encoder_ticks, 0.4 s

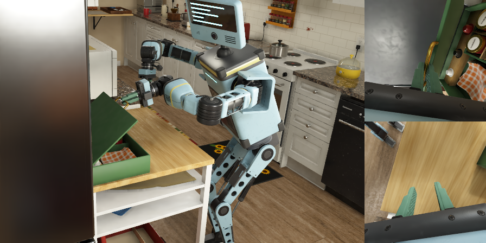R joints 125 50 -88 116 -78 83 106, 452 -178 173, 5 21 -98, 64 74 19, 39. L joints 114 41 -86 117 15 -90 -3, 629 203 267, 94 22 -24, -23 -6 -97, 8. Torso joints 425. Base. Camera 863 1782 848, -28 -88 -39, -96 28 6
3465,2619,1045,3363,1163,2997,3257,39,3349,2514,1065,3378,2222,1023,2012,8,425,0,0,2048

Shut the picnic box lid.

3465,2618,1045,3363,1163,2997,3258,39,3320,2517,1060,3416,2218,989,2035,7,425,0,0,2048
